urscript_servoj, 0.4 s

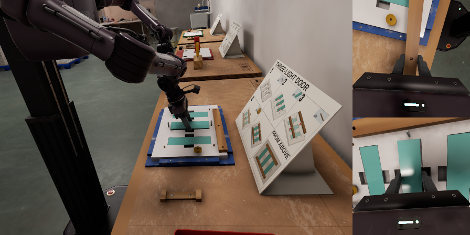R joints 59 14 -99 86 -55 -42 -28, 433 37 29, 30 10 -95, -2 -99 -11, 49. L joints 82 80 -122 114 -43 -2 -147, 336 301 77, 4 -30 -95, -99 -12 0, 30. Torso joints 807. Base. Camera 465 -772 489, -9 88 -46, 99 5 -9
servoj([1.0319, 0.2444, -1.7212, 1.4979, -0.9630, -0.7321, -0.4839]) # right
rq_move(141) # right
servoj([1.4379, 1.4033, -2.1318, 1.9822, -0.7525, -0.0281, -2.5598]) # left
rq_move(187) # left
set_torso([0.807])
set_base([0.000, 0.000, 0.0000])

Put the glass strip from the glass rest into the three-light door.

servoj([1.0308, 0.2572, -1.7347, 1.5130, -0.9409, -0.7502, -0.4910]) # right
rq_move(167) # right
rq_move(219) # left
set_base([0.000, 0.000, 0.0001])
